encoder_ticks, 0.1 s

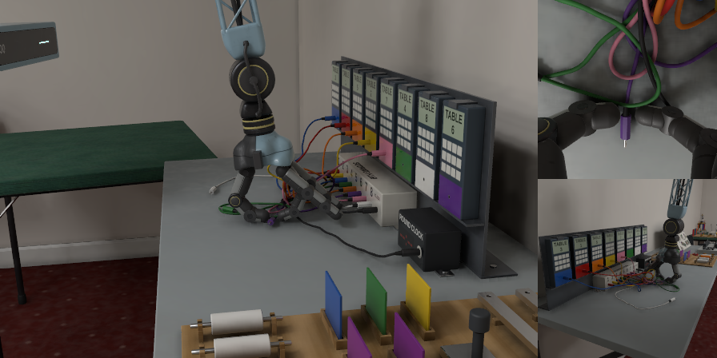R joints 4 57 1 113 -12 3 15, 658 -32 4, 13 -1 -99, 98 -12 13, 15, tips 0 -20 156, 30 122 159, 0 18 160, -30 124 157. Torso joints 629. Base. Camera 704 -1193 411, -5 96 -27, 100 4 -3
2090,2695,2056,3335,1914,2080,2221,15,0,-20,156,30,122,159,0,18,160,-30,124,157,629,0,0,2048

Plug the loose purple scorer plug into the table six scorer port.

2089,2700,2055,3334,1914,2076,2222,15,0,-21,158,30,126,156,0,18,160,-30,125,157,629,0,0,2048
